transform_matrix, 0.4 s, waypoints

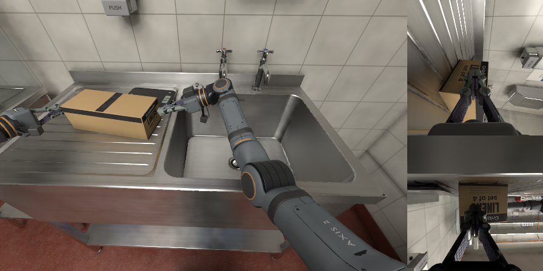R 639 171 344, -4 94 -35, -100 -3 3, 0. L 632 528 351, 90 -40 -17, 17 -3 98, 0. Camera 137 6 702, 72 2 -69, 4 -100 0
right matrix: -0.023 -0.999 -0.037 0.639 -0.348 -0.027 0.937 0.171 -0.937 0.035 -0.347 0.344; gripper: 0.000
left matrix: 0.395 0.173 0.902 0.632 0.918 -0.028 -0.396 0.528 -0.044 0.984 -0.170 0.351; gripper: 0.000

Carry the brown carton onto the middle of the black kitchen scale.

right matrix: -0.037 -0.998 -0.047 0.638 -0.348 -0.031 0.937 0.189 -0.937 0.051 -0.347 0.342
left matrix: 0.395 0.173 0.902 0.629 0.918 -0.028 -0.396 0.510 -0.043 0.985 -0.170 0.351
